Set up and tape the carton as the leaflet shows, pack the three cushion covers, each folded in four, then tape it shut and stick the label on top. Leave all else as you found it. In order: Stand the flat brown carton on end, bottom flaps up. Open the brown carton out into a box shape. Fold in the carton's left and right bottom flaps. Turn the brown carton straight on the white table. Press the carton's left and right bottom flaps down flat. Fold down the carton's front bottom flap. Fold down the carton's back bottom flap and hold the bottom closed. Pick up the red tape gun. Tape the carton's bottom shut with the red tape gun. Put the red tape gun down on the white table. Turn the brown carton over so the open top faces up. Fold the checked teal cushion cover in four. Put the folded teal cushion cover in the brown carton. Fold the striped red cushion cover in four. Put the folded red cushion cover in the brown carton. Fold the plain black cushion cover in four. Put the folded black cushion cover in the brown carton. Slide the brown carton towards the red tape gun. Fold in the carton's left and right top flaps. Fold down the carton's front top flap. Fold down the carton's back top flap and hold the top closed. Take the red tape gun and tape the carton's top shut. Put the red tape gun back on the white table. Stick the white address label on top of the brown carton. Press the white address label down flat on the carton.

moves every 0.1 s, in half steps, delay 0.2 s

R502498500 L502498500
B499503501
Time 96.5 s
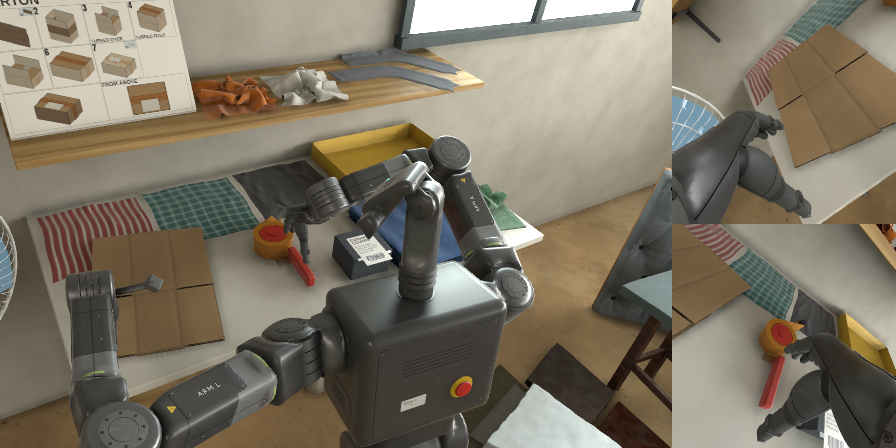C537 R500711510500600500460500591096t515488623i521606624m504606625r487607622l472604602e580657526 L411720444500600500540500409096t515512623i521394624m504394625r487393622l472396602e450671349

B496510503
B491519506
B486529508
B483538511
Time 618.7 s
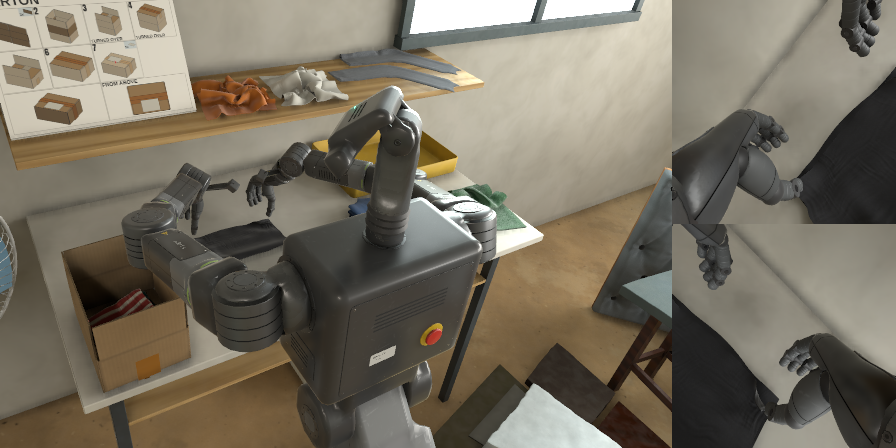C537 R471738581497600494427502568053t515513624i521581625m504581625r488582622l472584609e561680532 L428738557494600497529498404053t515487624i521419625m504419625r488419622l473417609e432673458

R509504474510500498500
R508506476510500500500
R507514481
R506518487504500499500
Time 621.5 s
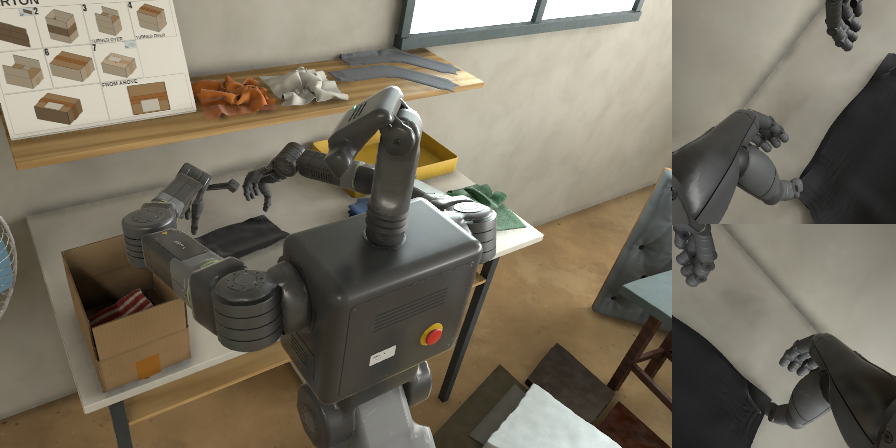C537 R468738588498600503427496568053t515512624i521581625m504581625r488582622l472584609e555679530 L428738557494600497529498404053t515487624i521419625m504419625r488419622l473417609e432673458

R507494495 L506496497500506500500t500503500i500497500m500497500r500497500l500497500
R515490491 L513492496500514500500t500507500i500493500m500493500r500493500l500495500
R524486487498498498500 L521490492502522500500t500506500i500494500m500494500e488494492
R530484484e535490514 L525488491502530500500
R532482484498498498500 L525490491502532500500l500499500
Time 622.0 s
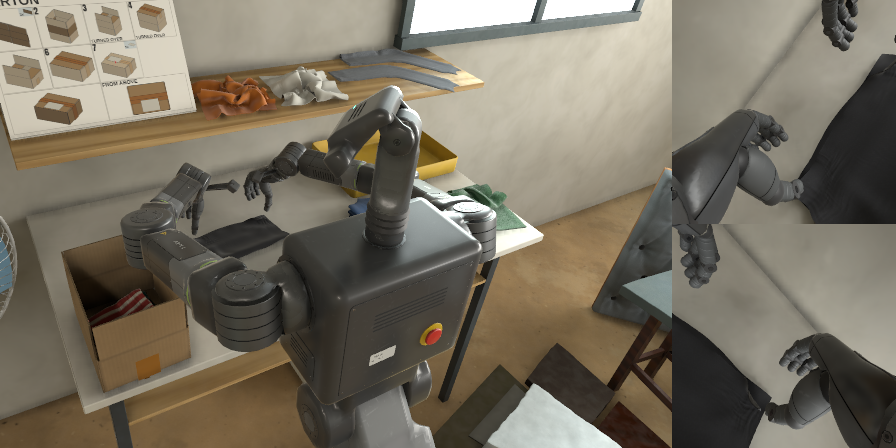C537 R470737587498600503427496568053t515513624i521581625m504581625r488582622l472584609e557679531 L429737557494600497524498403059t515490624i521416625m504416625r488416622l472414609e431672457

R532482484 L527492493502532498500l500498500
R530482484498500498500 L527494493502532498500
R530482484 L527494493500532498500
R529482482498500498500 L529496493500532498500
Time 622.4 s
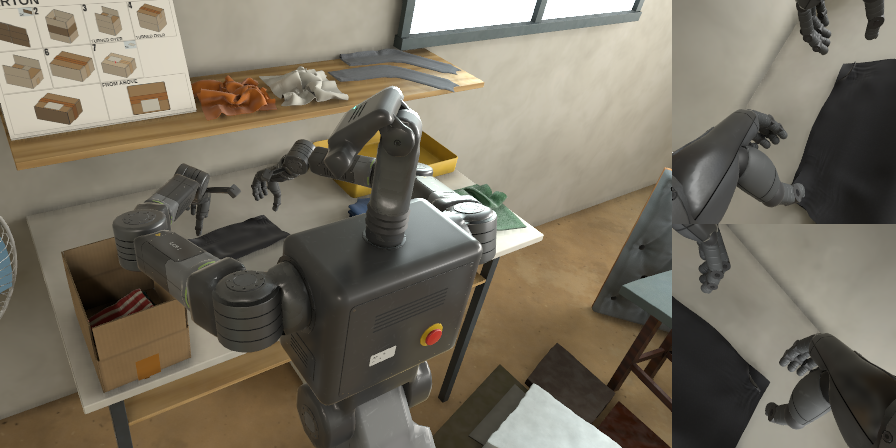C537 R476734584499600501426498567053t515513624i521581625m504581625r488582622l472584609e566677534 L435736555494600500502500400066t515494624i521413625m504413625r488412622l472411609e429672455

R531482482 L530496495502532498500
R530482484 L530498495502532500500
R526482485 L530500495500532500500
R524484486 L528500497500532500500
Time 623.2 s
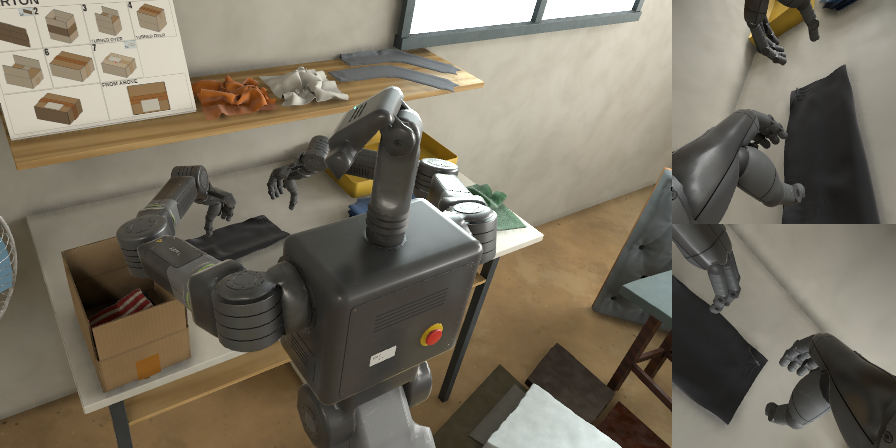C537 R488728578500600500426500567053t515513624i521581625m504581625r488582622l472584609e582675535 L448736554495600503453500412066t515494624i521413625m504413625r488412622l473411609e432677456

R523482482 L528508497500532500500
R533478478 L526512497500532500500
R537474471e544484498 L522516498500530500500
R542468464 L518520499500522500500
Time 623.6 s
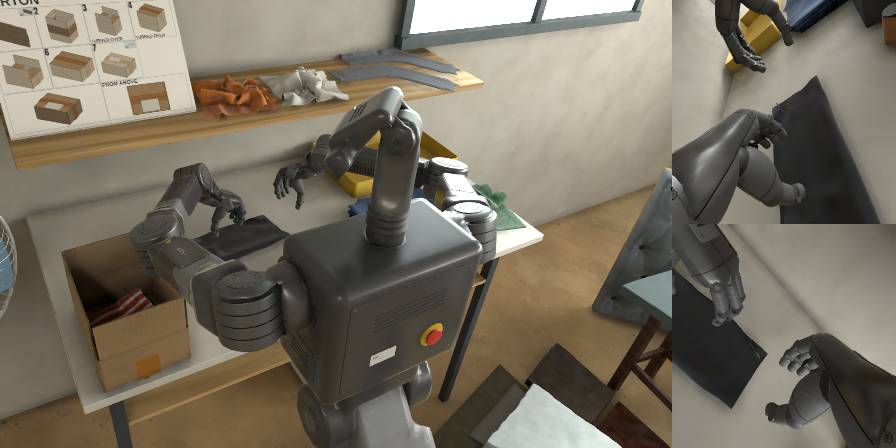C537 R493725575500600500426500567053t515513624i521581625m504581625r488582622l472584609e589674535 L453738554496600504434500425066t515494624i521413625m504413625r488412622l473411609e438679460

R542466462 L512520498500516500500
R535472467 L505518495500510500500
R524478475 L501512496
R511488484 L499506496
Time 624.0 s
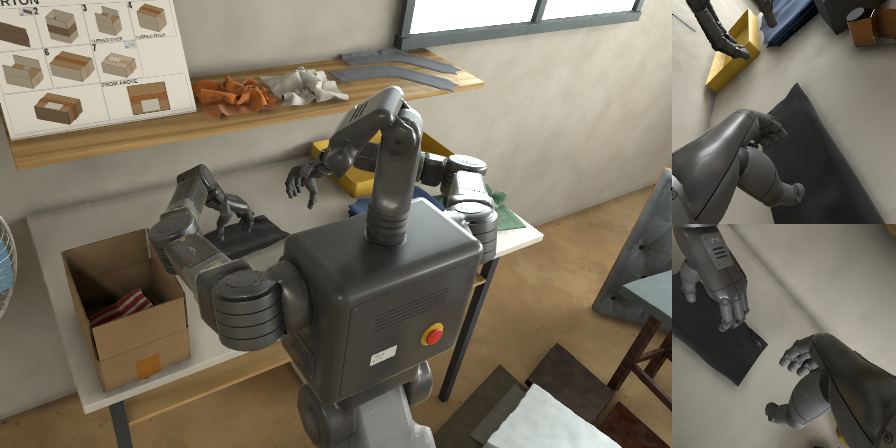C537 R501719569500600500426499568053t515513624i521581625m504581625r488582622l472584609e597671535 L457742555497600504423500436066t515494624i521413625m504413625r488412622l473411609e444680464

hold
hold
hold
L500504498
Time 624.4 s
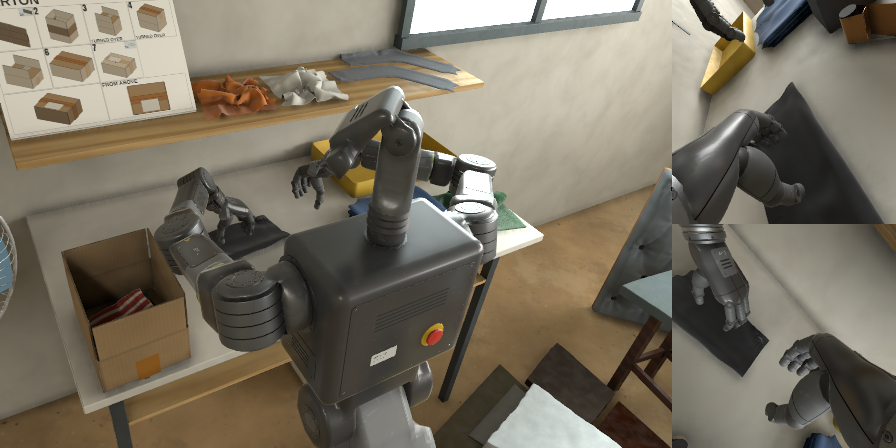C537 R504717565500600500426500567053t515513624i521581625m504581625r488582622l472584609e600670534 L457744554497600504422500437066t515494624i521413625m504413625r488412622l473411609e446681465

L499512496
L499516496
L499514496
L500508498
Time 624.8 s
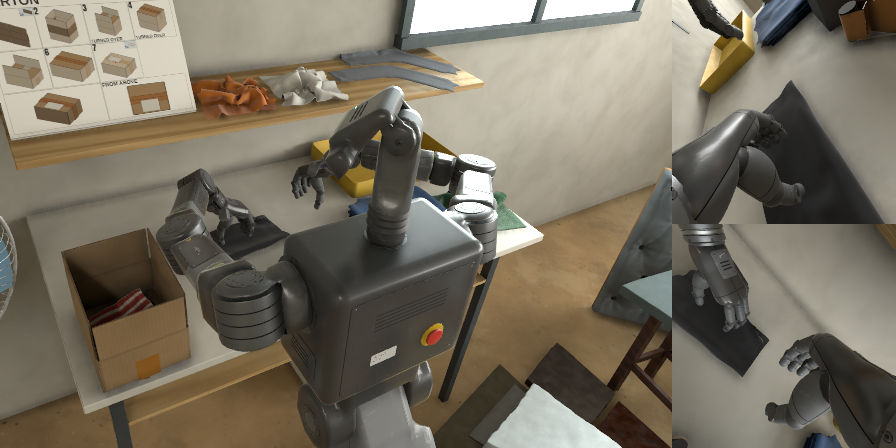C537 R504717565500600500426500567053t515513624i521581625m504581625r488582622l472584609e600670534 L457746554497600504422500437066t515494624i521413625m504413625r488412622l473411609e447681465

hold
hold
hold
Lt500494500i500505500m500505500r500505500l500503500
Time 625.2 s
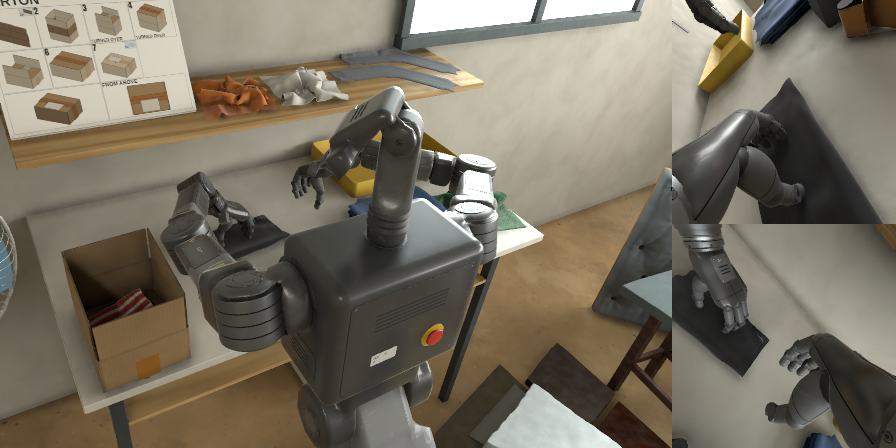C537 R504717565500600500426500567053t515513624i521581625m504581625r488582622l472584609e600670534 L457747555497600504422501437066t515494624i521413625m504413625r488412622l473411609e449681466

hold
Lt500494500i500505500m500505500r500505500
Lt500495500i500505500m500505500r500505500
Lt500495500i500505500m500505500r500505500
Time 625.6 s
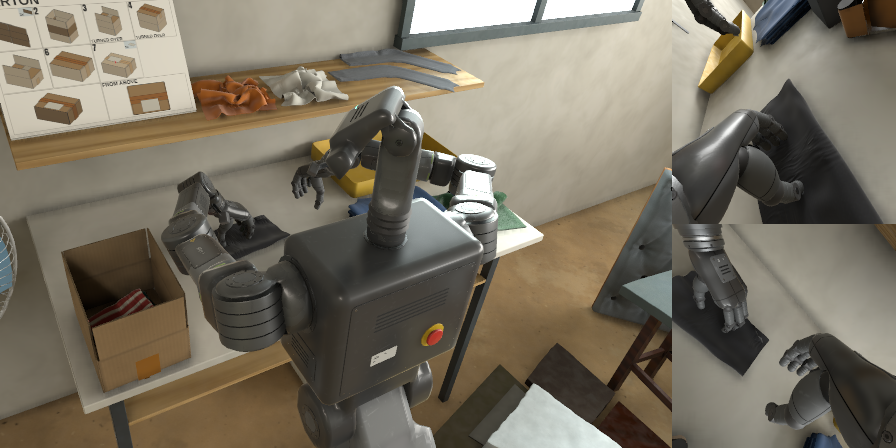C537 R504717565500600500426500567053t515513624i521581625m504581625r488582622l472584609e600670534 L457747555497600504422501437058t515489624i521416625m504417625r488417622l473417611e449681466

Li500505500m500505500r500505500
Lt500496500i500505500m500505500r500505500l499492498
Lt500496500i500505500m500505500r500505500
Lt500496500i500505500m500505500r500505500
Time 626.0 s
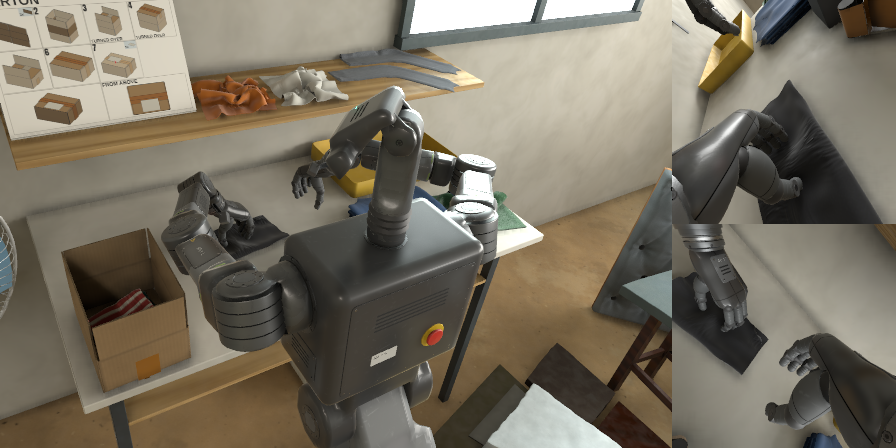C537 R504717565500600500426500567053t515513624i521581625m504581625r488582622l472584609e600670534 L457747555497600505422501437050t515485624i521419625m504422625r488424622l473415610e449681466

Lt500496500i500505500m500505500r500505500
Lt500496500i500505500m500505500r500505500
Lt500496500i500505500m500505500r500505500
Lt500496500i500505500m500505500r500505500
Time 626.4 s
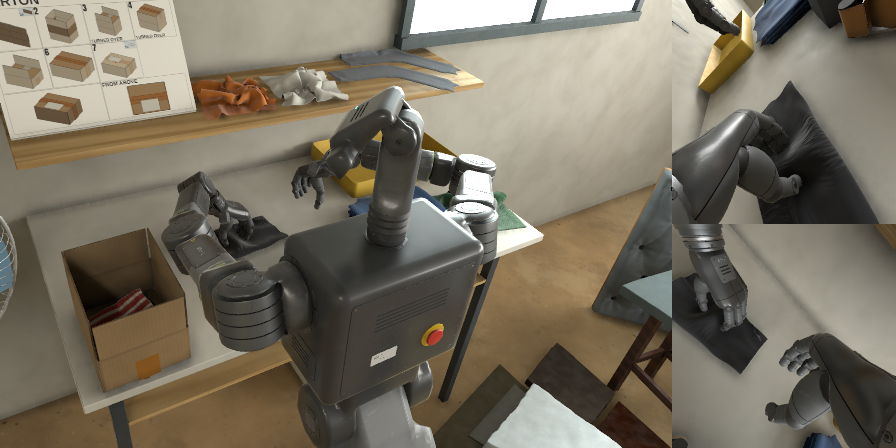C537 R504717565500600500426500567053t515513624i521581625m504581625r488582622l472584609e600670534 L457747555497600505422501437042t515482624i521422625m504429625r488430622l472409609e449681466

Lt500496500i500505500m500505500r500505500
Lt500496500i500505500m500505500r500505500
Lt500495500i500505500m500506500r500506500
Li500505500m500506500r500506500
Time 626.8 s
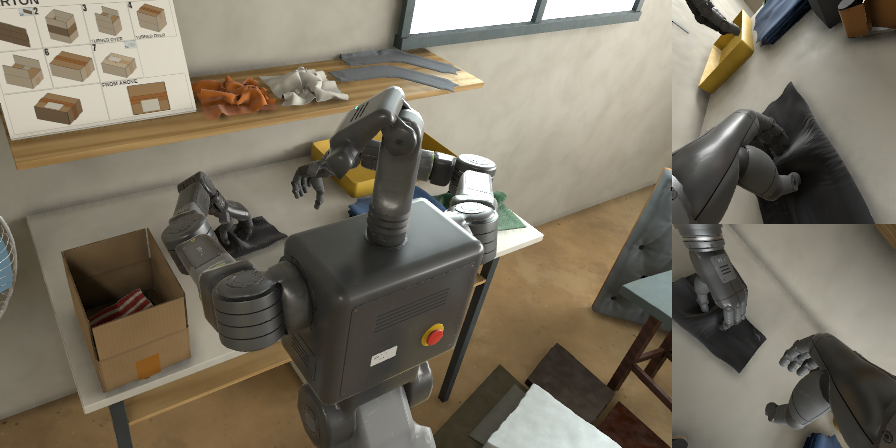C537 R504717565500600500426500567053t515513624i521581625m504581625r488582622l472584609e600670534 L457747555497600505422501437035t515479625i521425625m504434626r488436622l472409609e449681466

Lt500495500i500505500m500506500r500506500
Lt501495500i500506500m500506500r500506500
Lt501494500i500506500m500506499r500506500
Lt500494500i501506500m500507499r500506500
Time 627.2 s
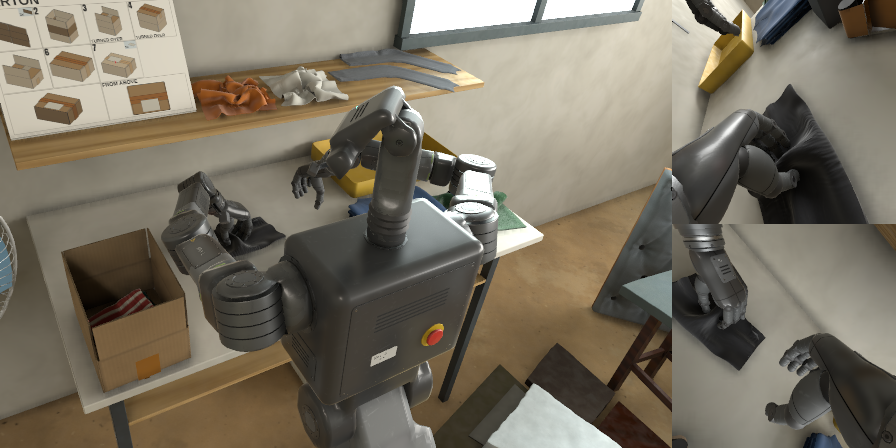C537 R504717565500600500426500567053t515513624i521581625m504581625r488582622l472584609e600670534 L457747555497600505422501437024t515474625i520430626m504441626r488444622l472409609e449681466

Lt500494500i501506500m500506500r500506500
Lt500493499i500506499m500506499r500505499
Lt500494499i500506500m500507499
Lt500497499i500506500m500502499
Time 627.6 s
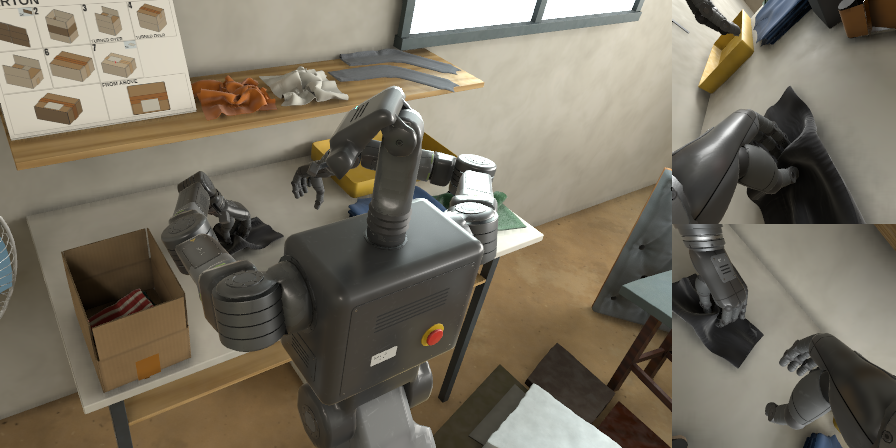C537 R504717565500600500426500567053t515513624i521581625m504581625r488582622l472584609e600670534 L457747555497600504422501437015t515471625i521437626m504446627r488451622l472409609e449681466

Li500506500
Li500508499
Li500508499
Lt500495499i500503499m500503499r500499500
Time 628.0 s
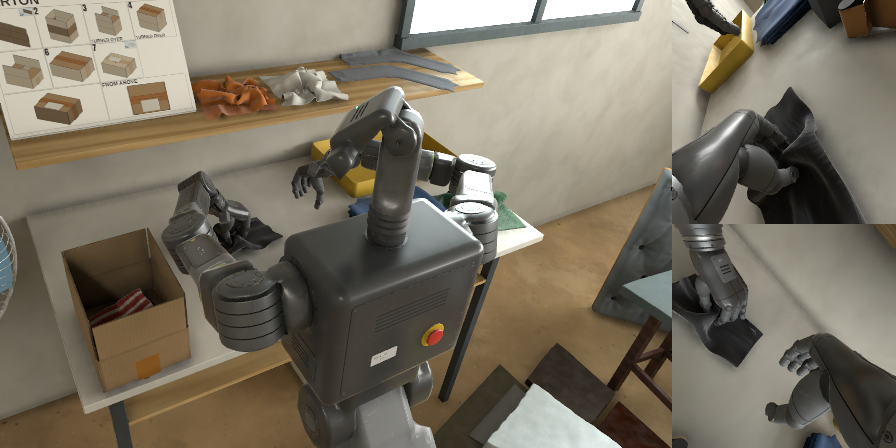C537 R504717565500600500426500567053t515513624i521581625m504581625r488582622l472584609e600670534 L457747555497600504422501437013t515472625i521441626m504446626r488453621l472409609e449681466

Lt501487497i499505498m500505498
Lt501480494i499509496m500507497l500501500
Lt502476492i499511495m501508496
Ll500501500
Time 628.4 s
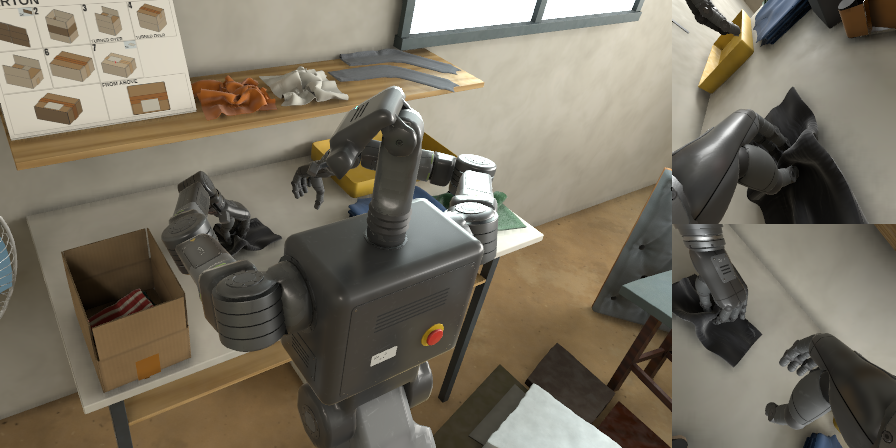C537 R504717565500600500426500567053t515513624i521581625m504581625r488582622l472584609e600670534 L457747555497600504422500437003t516465624i521446625m504449625r488452621l472410609e449681466

Ll500502501
Lt501483494
hold
Ll500499500
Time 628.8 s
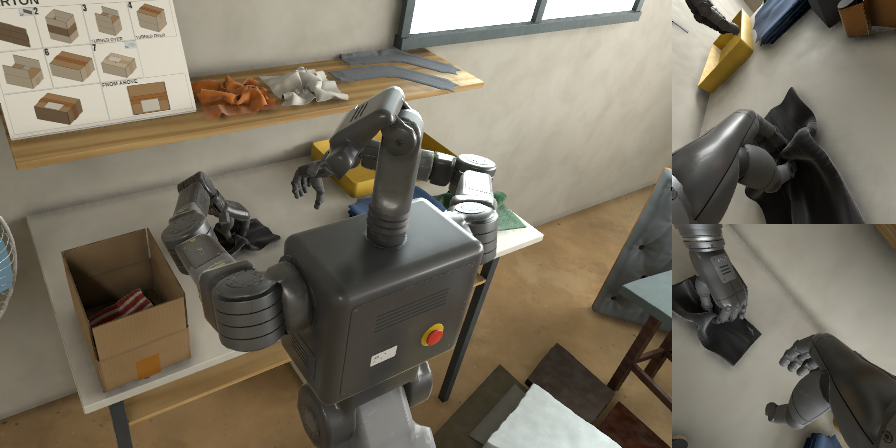C537 R504717565500600500426500567053t515513624i521581625m504581625r488582622l472584609e600670534 L457747555497600504422500437002t516464623i521446624m504449625r488452621l472411609e449681466

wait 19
L501496494
L501488492
L502476489
L504466489r500501500e467488484
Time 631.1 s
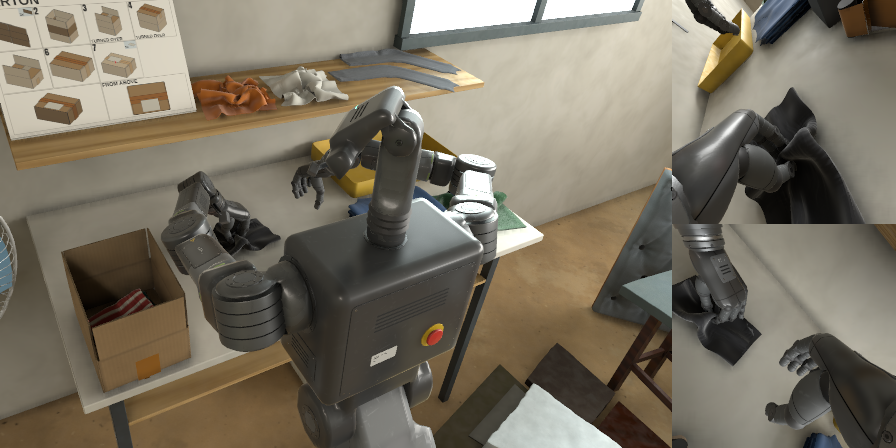C537 R504717565500600500426500567053t515513624i521581625m504581625r488582622l472584609e600670534 L457747554497600504422500437001t516464623i521446624m504449625r488452621l472412610e447682465

L506462487500498500500
L505464485
L505466485500498500500
L505466485500496500500
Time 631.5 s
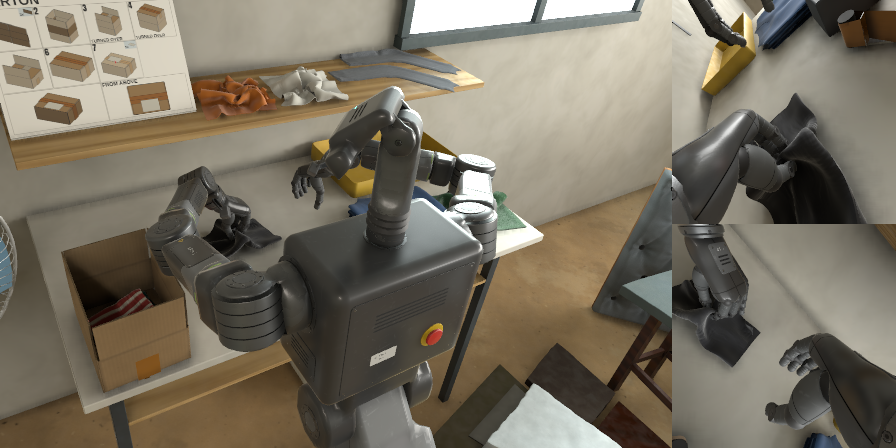C537 R504717565500600500426500567053t515513624i521581625m504581625r488582622l472584609e600670534 L458741553496600504423500437001t516464623i521446624m504449625r488452621l472412610e441680462

L507466482500496498500
L509466480500496498500
L508468478500496498500
L508472478498496498500
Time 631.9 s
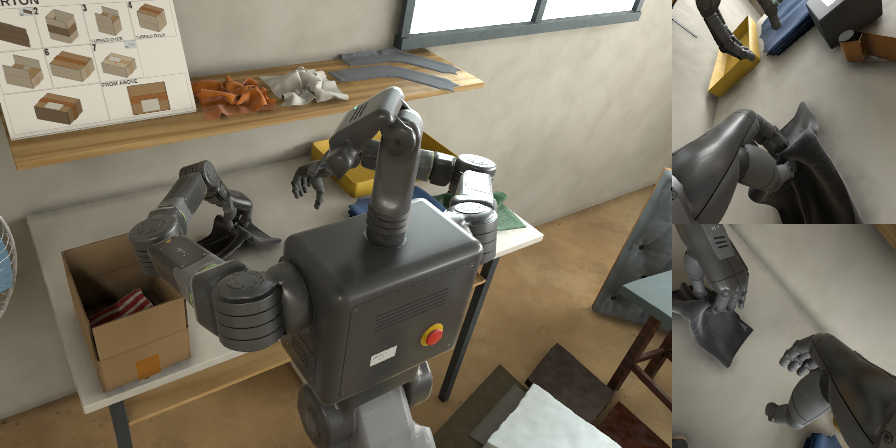C537 R504717565500600500426500567053t515513624i521581625m504581625r488582622l472584609e600670534 L459735550497600504424500435001t516464623i521446624m504449625r488453621l472412610e435678458

L507478481498496498500
L505482485
hold
hold
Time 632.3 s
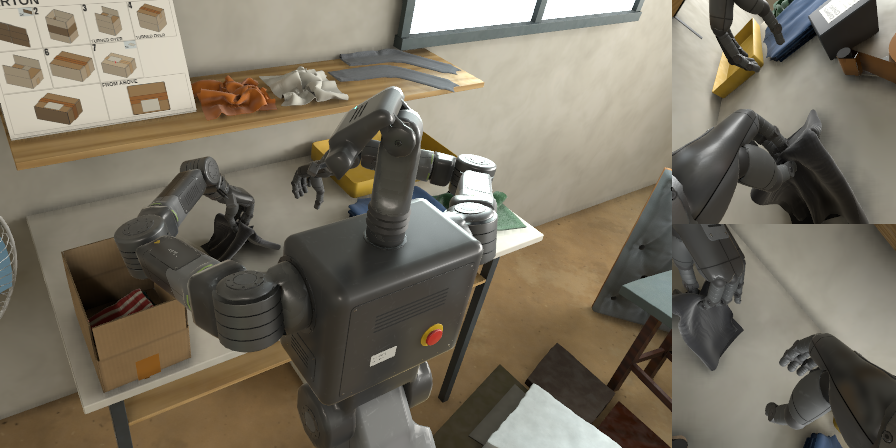C537 R504717565500600500426500567053t515513624i521581625m504581625r488582622l472584609e600670534 L461729546497600503426500432001t516464623i521446624m504449625r488453621l472412610e429675454

hold
hold
hold
L503488493500498500500
L504480489500496500500e489484494
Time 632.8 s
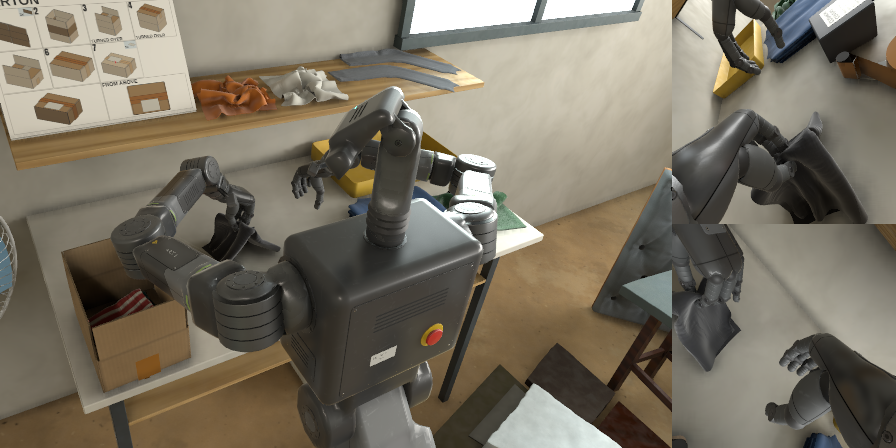C537 R504717565500600500426500567053t515513624i521581625m504581625r488582622l472584609e600670534 L461728545498600503426500432001t516464623i521446624m504449625r488453621l472412610e429675454

L503468485500494498500
L503462481500492498500
L502460479498492498500
L504460479498490498500
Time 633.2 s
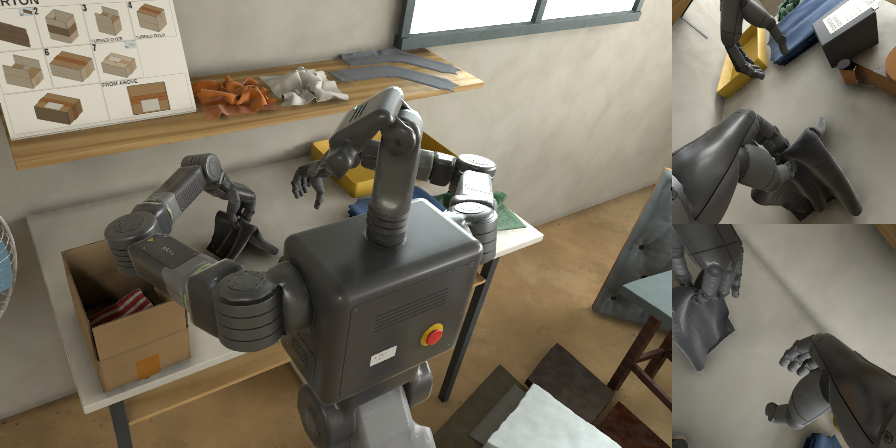C537 R504717565500600500426500567053t515513624i521581625m504581625r488582622l472584609e600670534 L462723543498600502429500429001t516464623i521446624m504449625r488453621l472412610e426672451

L503458481500490498500
L501458482500488498500
L498458480498488498500
L498458480498488500500
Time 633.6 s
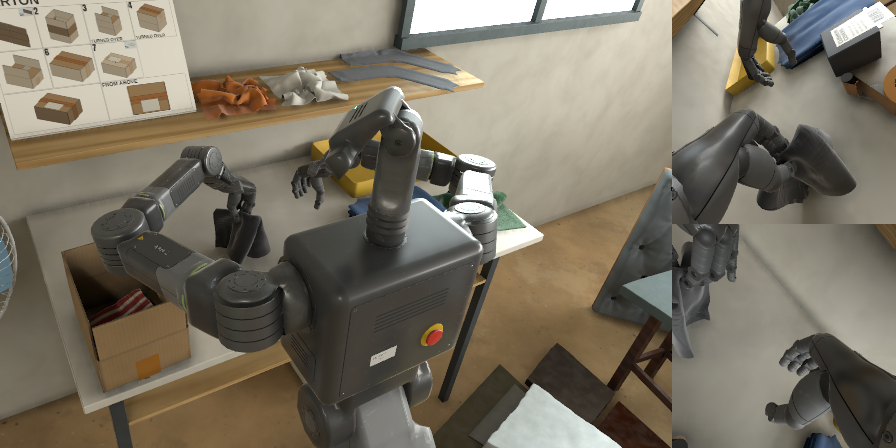C537 R504717565500600500426500567053t515513624i521581625m504581625r488582622l472584609e600670534 L463715540499600501434500425001t516464623i521446624m504449625r488453621l472412610e423669449

L496458478500486500500
L494460479500486498500e482472481
L495468483500488498500
L498476488500490498500
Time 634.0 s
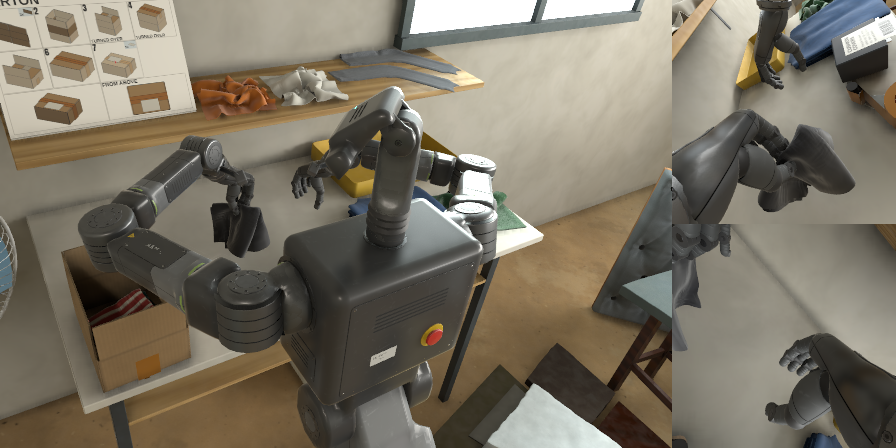C537 R504717565500600500426500567053t515513624i521581625m504581625r488582622l472584609e600670534 L462706535500600500443500418001t516464623i521446624m504449625r488453621l472412610e418663444

L501486492
L499492496500498500500
hold
hold
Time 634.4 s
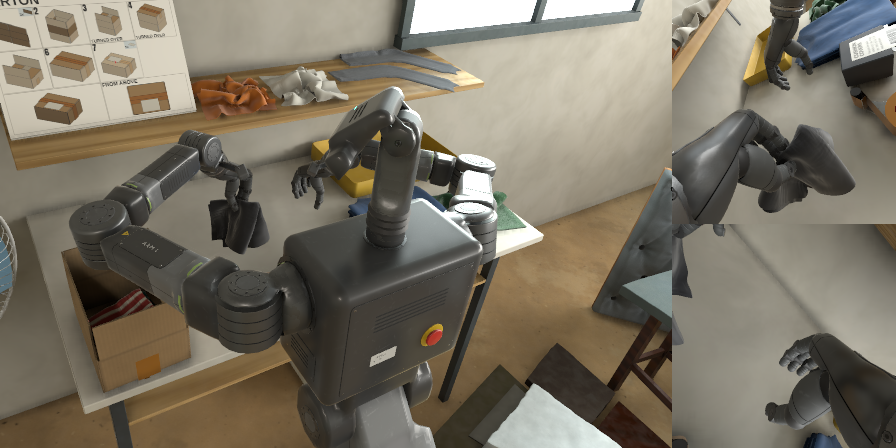C537 R504717565500600500426500567053t515513624i521581625m504581625r488582622l472584609e600670534 L462703534501600500447501415001t516464623i521446624m504449625r488453621l472412610e417661443

hold
hold
hold
hold
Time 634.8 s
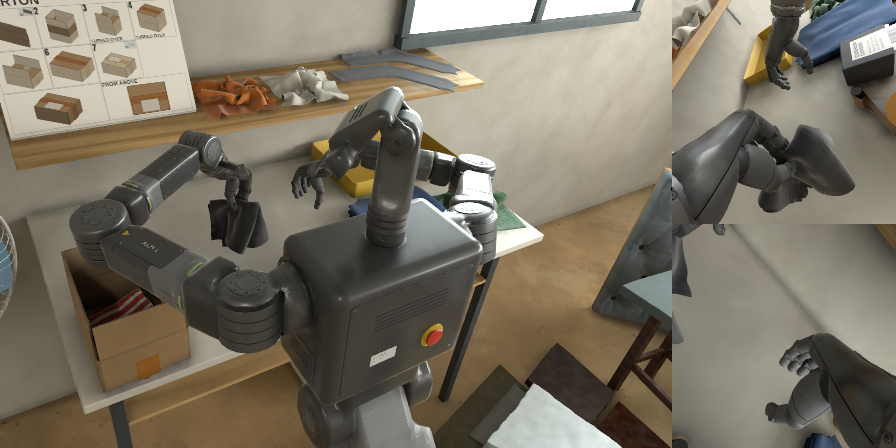C537 R504717565500600500426500567053t515513624i521581625m504581625r488582622l472584609e600670534 L462703534500600500447500415001t516464623i521446624m504449625r488453621l472412610e417661443

hold
hold
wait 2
L498484490500496500500
L494468481500490500500
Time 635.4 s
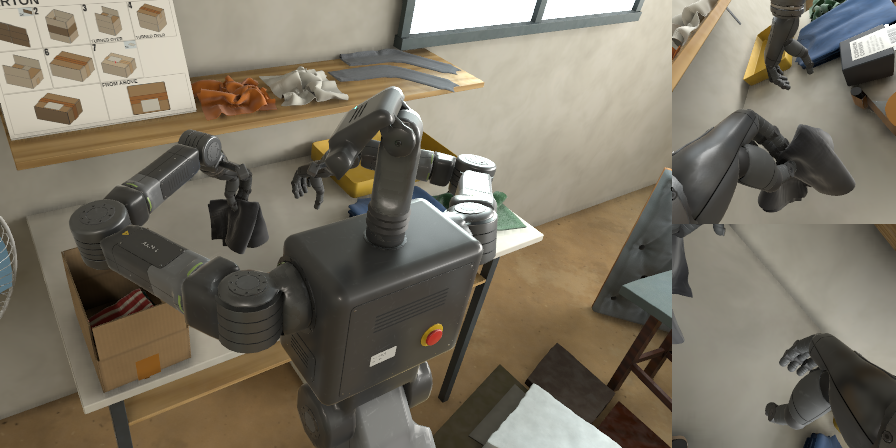C537 R504717565500600500426500567053t515513624i521581625m504581625r488582622l472584609e600670534 L462703534500600500447500415001t516464623i521446624m504449625r488453621l472412610e417661443

L488450470500484502500
L487440462500478500500
L484436456500476500500
L482438455500476500500
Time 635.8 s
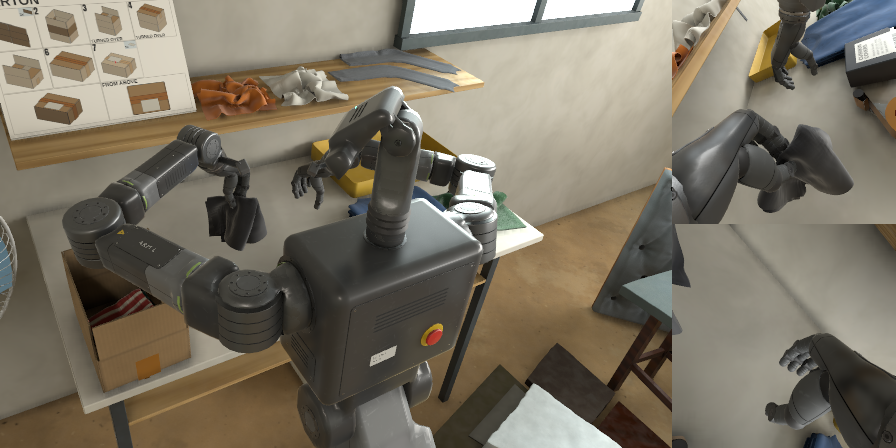C537 R504717565500600500426500567053t515513624i521581625m504581625r488582622l472584609e600670534 L460697531500600500453500412001t516464623i521446624m504449625r488453621l472412610e414657440

L479440453500474500500
L477444451500474500500
L474448448500474500500e486466458
L474454448498474500500e486468454
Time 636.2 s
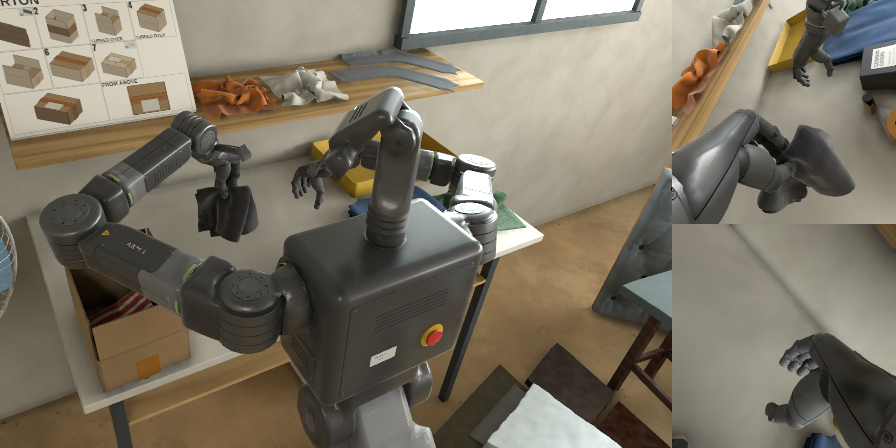C537 R504717565500600500426500567053t515513624i521581625m504581625r488582622l472584609e600670534 L456683520500600501472501404001t515464623i521446624m504449625r488453621l472412610e409649429

L474458448498472500500
L475462450498472500500
L473460450500474500500
L470464448500474500500
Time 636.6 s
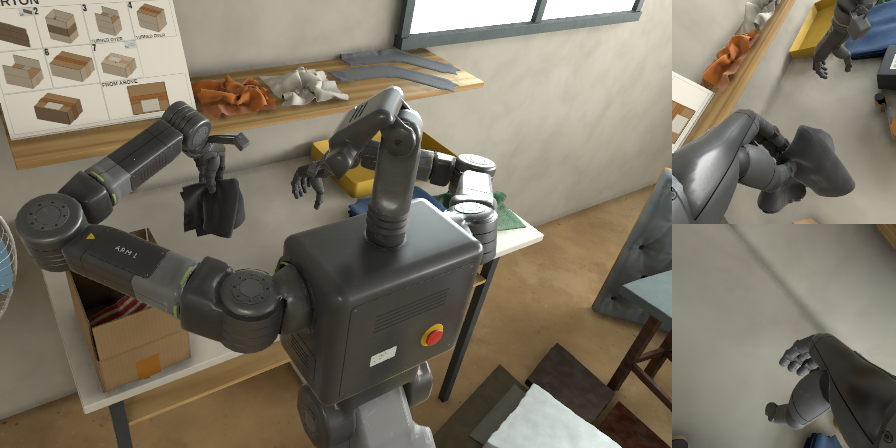C537 R504717565500600500426500567053t515513624i521581625m504581625r488582622l472584609e600670534 L451675511500600500489500401002t515464623i521446624m504449625r488453621l472412610e407644422

L468468447500474500500
L466470445500472500500
L463478444498474500500
L461484440498474500500
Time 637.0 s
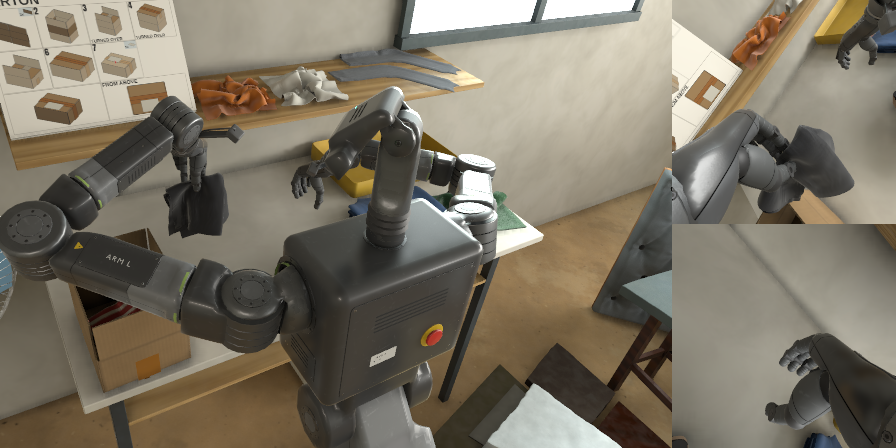C537 R504717565500600500426500567053t515513624i521581625m504581625r488582622l472584609e600670534 L444668500500600501509501400002t515464623i521446624m504449625r488453621l472412610e405641412

L458492436498476500500
L456496437498478500500e498504435
L454498437498480498500e502504435
L456500439498480498500e504506434
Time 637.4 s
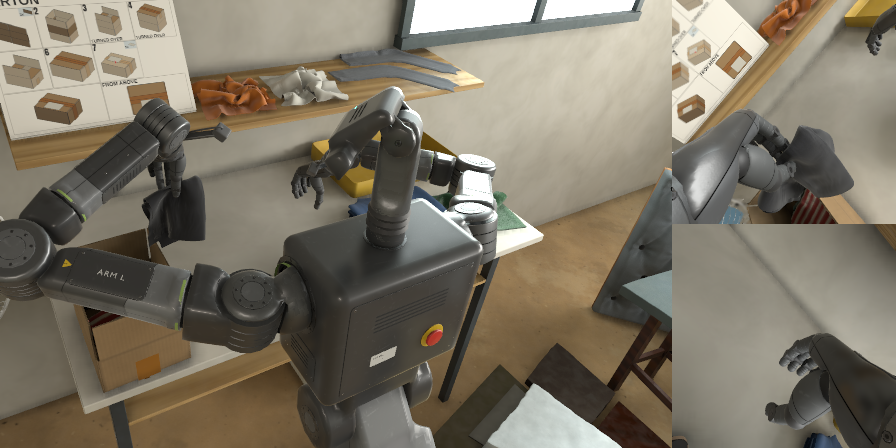C537 R504717565500600500426500567053t515513624i521581625m504581625r488582622l472584609e600670534 L434664486500600500530500405002t515464623i521446624m504449625r488453621l472412610e404642396

L454500439498480498500e507510438
L454502439496482499500
L453504441496486499500
L455506445496488499500
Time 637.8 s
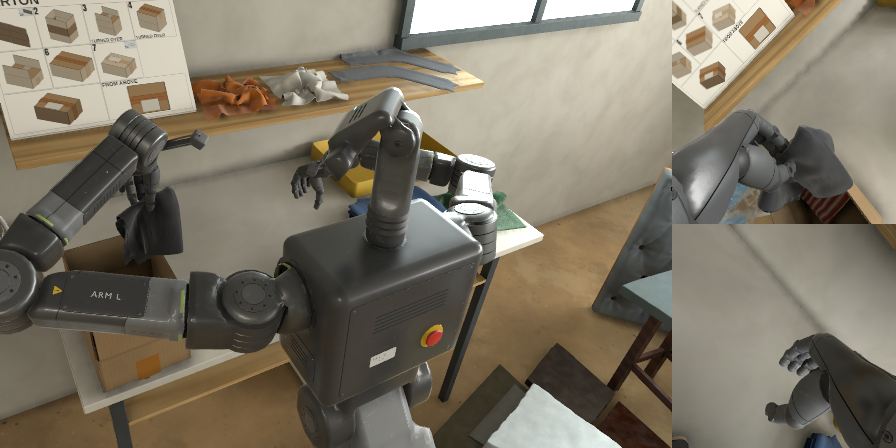C537 R504717565500600500426500567053t515513624i521581625m504581625r488582622l472584609e600671534 L424665473501600499544498410002t515464623i521446624m504449625r488453621l472412610e405644382

L463506454496490499500
L474504466496492499500
L487500482498496500500
hold
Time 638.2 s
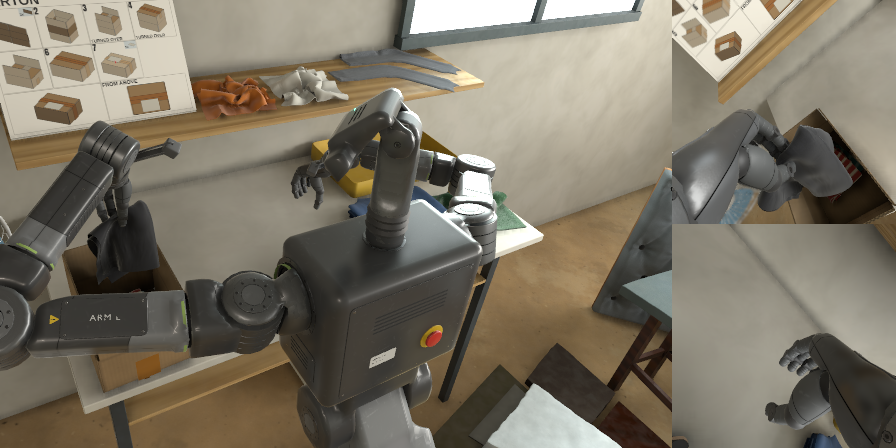C537 R504717565500600500426500567053t515513624i521581625m504581625r488582622l472584609e600670534 L416666463503600497551496414002t515464623i521446624m504449625r488453621l472412610e407647374

hold
hold
hold
hold
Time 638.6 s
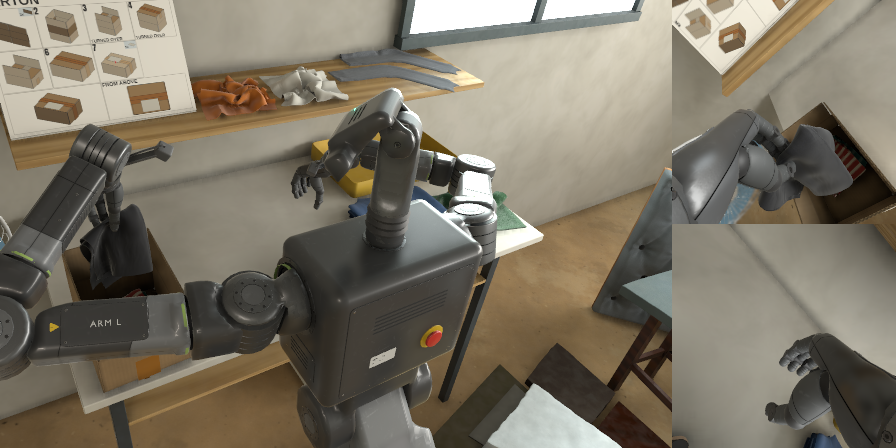C537 R504717565500600500426500567053t515513624i521581625m504581625r488582622l472584609e600670534 L414667461503600496552495415002t515464623i521446624m504449625r488453621l472412610e407647372

L504498501
hold
hold
hold
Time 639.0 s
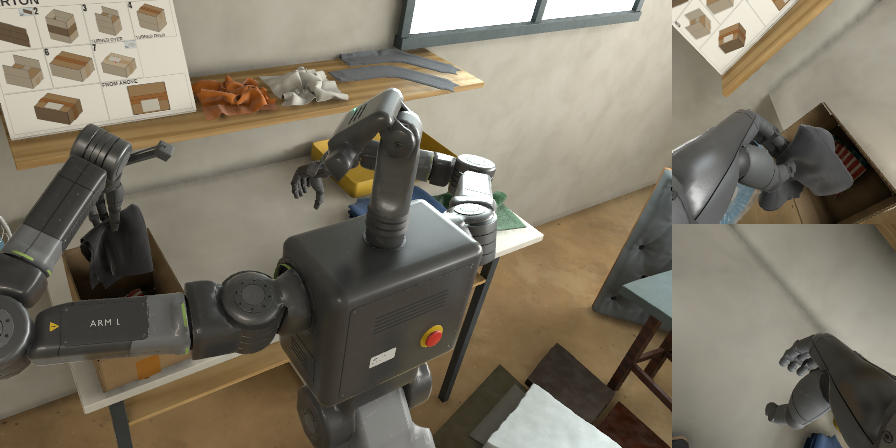C537 R504717565500600500426500567053t515513624i521581625m504581625r488582622l472584609e600670534 L414667461503600496552495415002t515464623i521446624m504449625r488453621l472412610e407647372

hold
hold
hold
hold
L509506503498500498500
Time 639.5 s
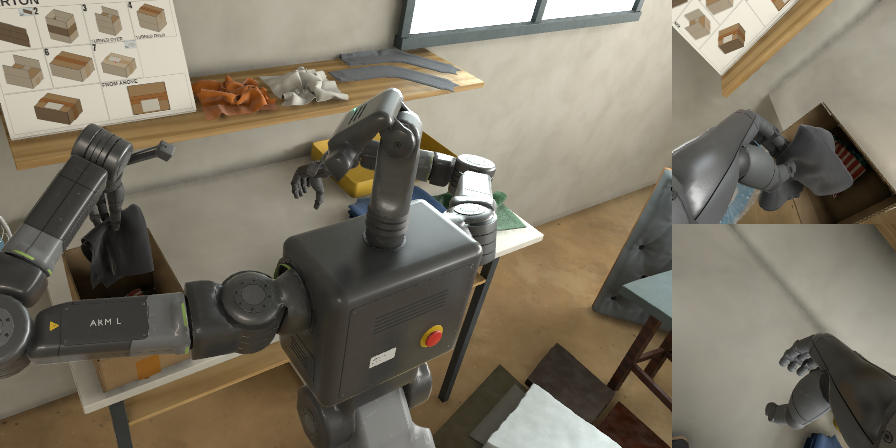C537 R504717565500600500426500567053t515513624i521581625m504581625r488582622l472584609e600670534 L414667461503600496552495415002t515464623i521446624m504449625r488453621l472412610e407647372

L513514506
L515528505495500497500
L513538502493500495500
L510544498493500495500
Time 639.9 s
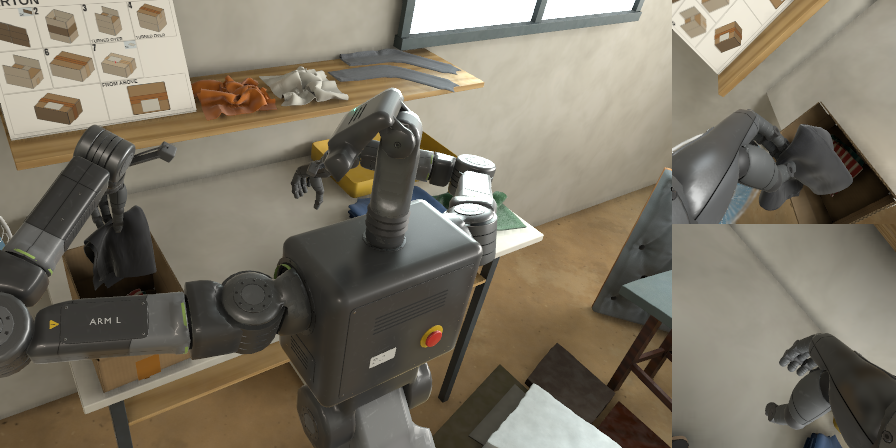C537 R504717565500600500426500567053t515513624i521581625m504581625r488582622l472584609e600670534 L416669462504600494552493415002t515464623i521446624m504449625r488453621l472412610e407648373

L507546495493500497500
L505546493493500497500
L507546493493500495500
L508544490493500495500
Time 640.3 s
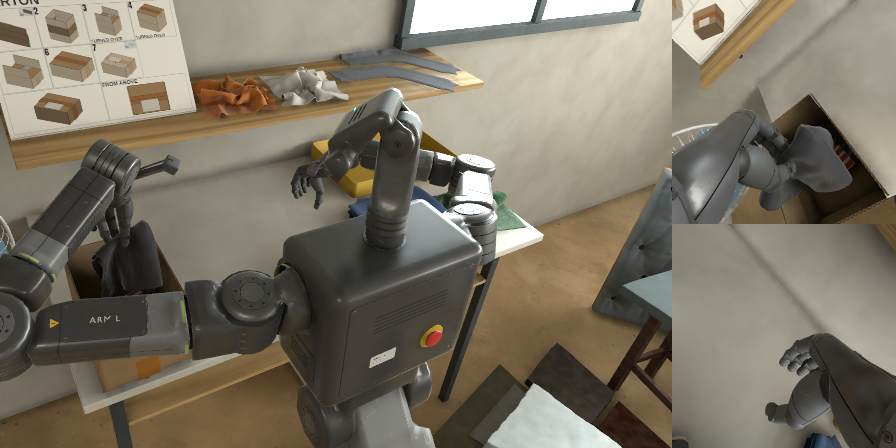C537 R504717565500600500426500567053t515513624i521581625m504581625r488582622l472584609e600670534 L417678462507599490552488416002t515464623i521446624m504449625r488453621l472412610e407649373

L508544488491500496500
L508544488491500494500
L508544488491500494500
L506544489491500496500
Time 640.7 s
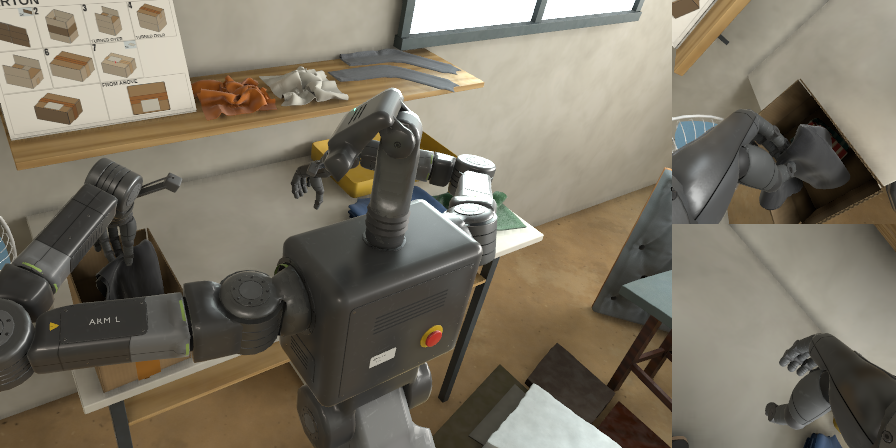C537 R504717565500600500426500567053t515513624i521581625m504581625r488582622l472584609e600670534 L419689459511598483551480417002t515464623i521447624m504449625r488453621l472412610e407652372

L506544489491498496500
L508544488493498493500
L508544488493500493500
L506546489493500495500
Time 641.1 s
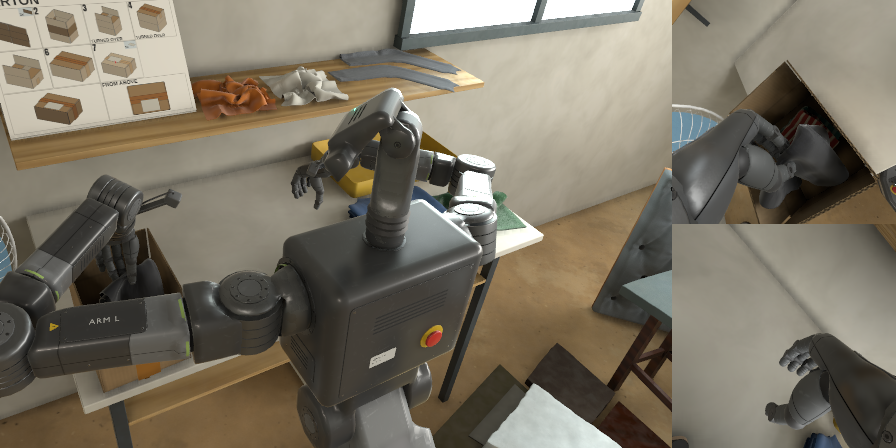C537 R504717565500600500426500567053t515513624i521581625m504581625r488582622l472584609e600670534 L420698457514596477551473418002t515464623i521447624m504449625r488453621l472412610e407653371

L504546491493500495500e498498502
L503544495495500495500e499498506
L500542502497498494500e499508504
L499536504499498494500e497508509
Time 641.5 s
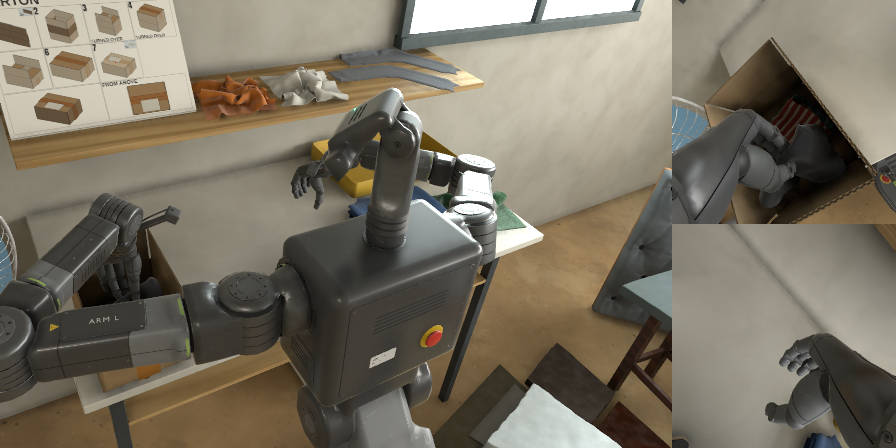C537 R504717565500600500426500567053t515513624i521581625m504581625r488582622l472584609e600670534 L421709454519594471549465420002t515464624i521447624m504449625r488453621l472412610e407654371

L497524505499498496500e498502511
L499510504e499504504
hold
L502498500
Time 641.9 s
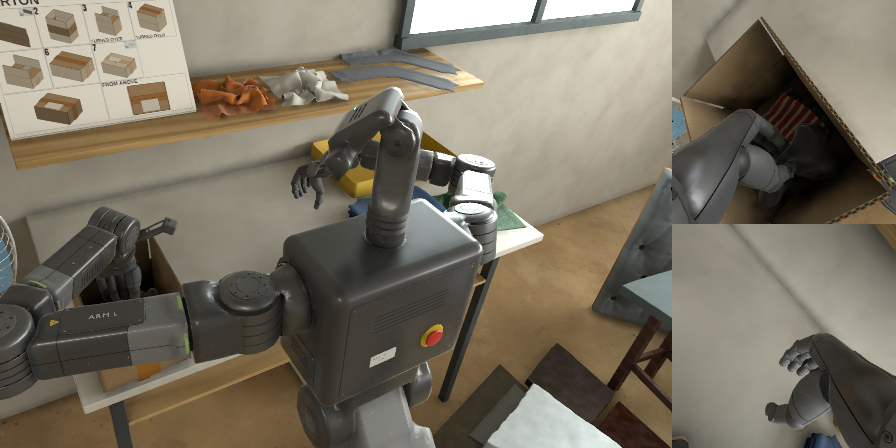C537 R504717565500600500426500567053t515513624i521581625m504581625r488582622l472584609e600670534 L420716455523593470549462421002t515464624i521447624m504449625r488453621l472412610e406655373

hold
hold
hold
hold
